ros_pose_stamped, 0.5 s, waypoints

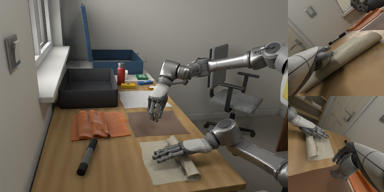R 676 -208 84, 6 6 -100, 71 70 9, 26, tips 15 29 134, 26 71 135, 7 72 135, -11 43 71. L 653 11 -22, 36 -2 -93, -93 4 -36, 38, tips 31 -106 98, 29 -155 105, 5 -166 110, -19 -157 105. Base. Camera 990 695 551, -24 -90 -36, -97 24 5
right_pose: {position: {x: 0.6760, y: -0.2075, z: 0.0838}, orientation: {x: 0.388, y: 0.921, z: 0.039, w: 0.018}}
right_gripper: {position: 0.0263}
right_thumb: {thumb_x: 0.0150, thumb_y: 0.0290, thumb_z: 0.1343}
right_index: {index_x: 0.0256, index_y: 0.0713, index_z: 0.1352}
right_middle: {middle_x: 0.0069, middle_y: 0.0718, middle_z: 0.1354}
right_ring: {ring_x: -0.0107, ring_y: 0.0432, ring_z: 0.0715}
left_pose: {position: {x: 0.6534, y: 0.0111, z: -0.0218}, orientation: {x: -0.679, y: 0.711, z: -0.132, w: 0.124}}
left_gripper: {position: 0.0377}
left_thumb: {thumb_x: 0.0310, thumb_y: -0.1065, thumb_z: 0.0985}
left_index: {index_x: 0.0288, index_y: -0.1552, index_z: 0.1049}
left_middle: {middle_x: 0.0051, middle_y: -0.1657, middle_z: 0.1101}
left_ring: {ring_x: -0.0194, ring_y: -0.1567, ring_z: 0.1051}
base: {forward: 0.0000, left: 0.0000, turn_left: 0.000}

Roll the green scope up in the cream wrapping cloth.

right_pose: {position: {x: 0.6766, y: -0.2077, z: 0.0832}, orientation: {x: 0.388, y: 0.921, z: 0.039, w: 0.017}}
right_gripper: {position: 0.0262}
right_thumb: {thumb_x: 0.0152, thumb_y: 0.0292, thumb_z: 0.1343}
right_index: {index_x: 0.0256, index_y: 0.0713, index_z: 0.1348}
right_middle: {middle_x: 0.0069, middle_y: 0.0716, middle_z: 0.1353}
right_ring: {ring_x: -0.0108, ring_y: 0.0432, ring_z: 0.0716}
left_pose: {position: {x: 0.6671, y: 0.0112, z: -0.0262}, orientation: {x: -0.679, y: 0.711, z: -0.132, w: 0.125}}
left_gripper: {position: 0.0407}
left_thumb: {thumb_x: 0.0299, thumb_y: -0.1040, thumb_z: 0.1020}
left_middle: {middle_x: 0.0052, middle_y: -0.1658, middle_z: 0.1100}
left_ring: {ring_x: -0.0196, ring_y: -0.1561, ring_z: 0.1056}
base: {forward: 0.0001, left: -0.0001, turn_left: 0.000}
